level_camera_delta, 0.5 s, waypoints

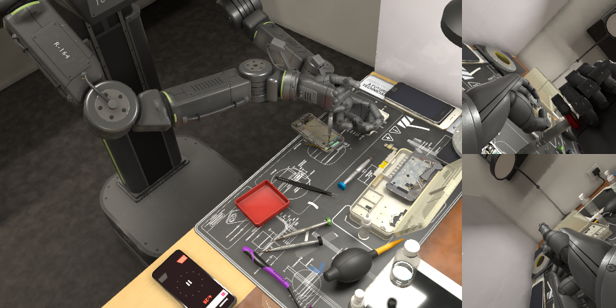R 180 598 690, 94 1 34, 34 2 -94, 0, tips 46 84 65, 19 39 47, 4 38 45, -11 35 39, -24 38 55. L 175 677 628, -19 0 -98, -98 0 19, 12, tips 14 -22 91, 15 -57 92, 5 -37 62, -9 -33 56, -18 -33 50. Base. Camera 763, -8 75 66, 99 11 0

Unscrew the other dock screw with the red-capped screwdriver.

R500500500500500500500t500500500i501502500m500502500r500501499l500500499 L500500500500500500501t500500500i499499500m500500500r500500500l500500500 B500500500
